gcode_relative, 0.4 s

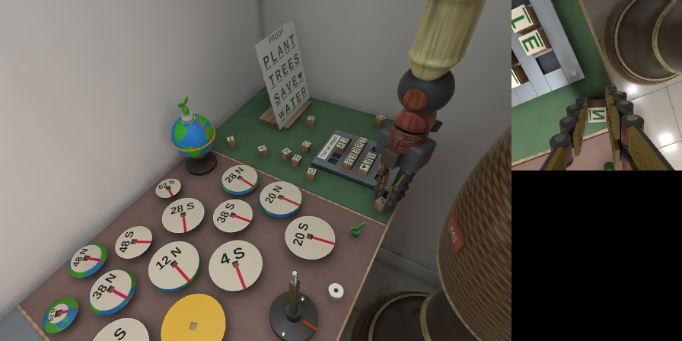R 284 -145 39, 0 0 -100, -75 66 0, 21. Base. Camera 438 338 602, 21 -66 -72, -97 -21 -8

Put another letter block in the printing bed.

G91 G1 X0.5 Y-0.8 Z19.5 A0.1 B0.1 C-0.5 S13.4
